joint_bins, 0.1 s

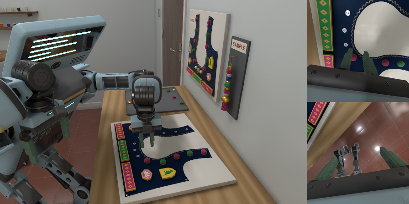R joints 151 51 -76 125 -55 107 -99, 357 -213 219, 0 0 -100, 0 -100 0, 110. L joints 127 20 -80 92 -88 101 12, 531 64 75, 0 1 -100, 87 50 1, 28. Torso joints 275. Base. Camera 811 -576 590, -33 84 -43, 93 36 -1

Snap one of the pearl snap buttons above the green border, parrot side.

128 128 128 128 128 128 128 255 128 143 128 142 131 127 128 64 128 128 128 128
